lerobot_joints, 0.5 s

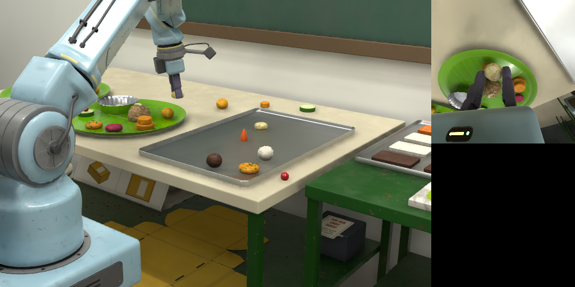R joints -5 50 34 77 -58 72 -118, 640 233 81, 12 -8 -99, -55 -83 0, 31. Torso joints 403. Camera -417 -755 435, 73 60 -32, 63 -77 0
{"j1.pos": -5.4, "j2.pos": 49.6, "j3.pos": 34.4, "j4.pos": 77.0, "j5.pos": -58.5, "j6.pos": 71.5, "j7.pos": -117.7, "grip.pos": 43, "t1.pos": 403.0}

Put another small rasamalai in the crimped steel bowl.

{"j1.pos": -18.5, "j2.pos": 57.9, "j3.pos": 34.9, "j4.pos": 58.3, "j5.pos": -61.9, "j6.pos": 80.7, "j7.pos": -137.1, "grip.pos": 42, "t1.pos": 403.0}
